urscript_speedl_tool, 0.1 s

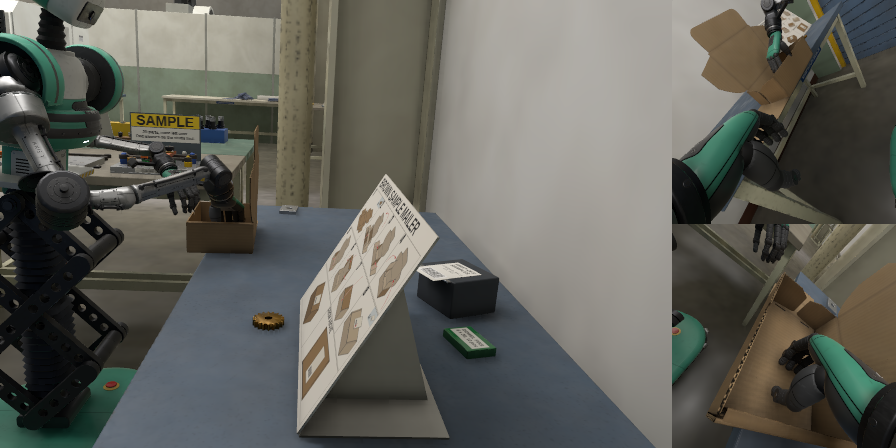R -274 414 1354, 1 100 0, 3 0 100, 34, tips 14 23 124, 21 73 125, 4 72 125, -12 72 122, -27 74 109. L -464 422 1666, 22 96 -20, -68 30 67, 55, tips 15 -12 124, 21 -82 125, 4 -82 125, -12 -82 122, -27 -84 109. Base. Camera 1232, 1 26 97, 100 -6 0

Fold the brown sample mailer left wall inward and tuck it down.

speedl(in_tool([0.000, 0.000, 0.000, 0.00, 0.00, 0.00]), a=5) # right
rq_move(164) # right
set_thumb([0.000, 0.000, 0.000]) # right
set_index([0.000, 0.000, 0.000]) # right
set_middle([0.000, 0.000, 0.000]) # right
set_ring([0.000, 0.000, 0.000]) # right
set_little([0.000, 0.000, 0.000]) # right
speedl(in_tool([0.000, 0.000, 0.000, 0.00, 0.00, 0.00]), a=5) # left
rq_move(114) # left
set_thumb([0.234, -0.196, -0.074]) # left
set_index([0.015, -0.168, -0.050]) # left
set_middle([0.000, -0.184, -0.005]) # left
set_ring([-0.005, -0.074, 0.000]) # left
set_little([-0.011, -0.034, -0.013]) # left
set_base([0.000, 0.000, 0.00])
